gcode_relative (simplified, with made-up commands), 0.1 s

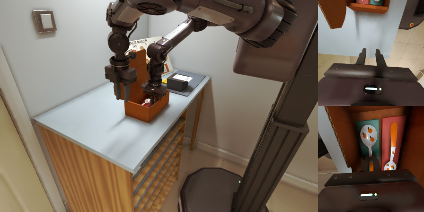R 474 52 26, 0 0 -100, 100 0 0, 11. L 484 292 182, 0 0 -100, -100 0 0, 28. Base. Camera 81 774 513, 39 -77 -51, -88 -47 4

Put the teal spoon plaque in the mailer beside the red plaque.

T1 G91 G1 X0.4 Y0.1 Z-0.9 A0.0 B0.0 C0.0 S0.0
